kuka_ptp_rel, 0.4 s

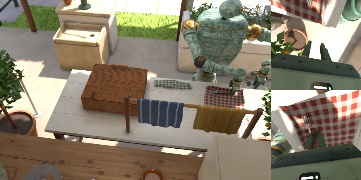R joints 77 -13 -95 73 -138 100 148, 378 144 48, -1 1 -100, 100 -3 -1, 15. L joints 59 82 -76 135 99 -88 -10, 305 316 75, 0 -9 -100, -100 -1 0, 30. Torso joints 360. Base. Camera 1769 -405 1474, -67 -10 -73, -14 99 0

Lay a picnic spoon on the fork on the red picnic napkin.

R: PTP_REL {A1 -2.44, A2 -0.32, A3 -1.08, A4 -2.34, A5 -0.85, A6 -2.31, A7 -0.32}
R: GRIP(10.6)
